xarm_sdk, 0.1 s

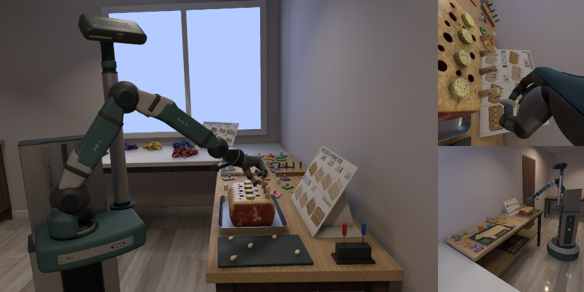R 152 657 194, 39 37 -85, -33 91 25, 3, tips 18 33 106, 18 59 108, 7 44 68. Base. Camera 1061 -60 559, -85 49 -19, 51 86 -3
arm.set_servo_cartesian([152.2, 656.6, 193.6, 163.6, 28.3, -168.1])
arm.set_gripper_position(27)
arm.move_thumb(18.0, 33.2, 106.3)
arm.move_index(18.4, 58.6, 107.9)
arm.move_middle(6.6, 43.8, 68.1)
base.move(0.0, 0.0, 0.0)

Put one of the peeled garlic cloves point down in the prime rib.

arm.set_servo_cartesian([127.3, 670.4, 180.5, 166.3, 37.3, -158.1])
arm.set_gripper_position(2)
arm.move_thumb(17.9, 34.7, 105.0)
arm.move_index(18.7, 56.4, 106.8)
arm.move_middle(6.6, 43.8, 67.8)
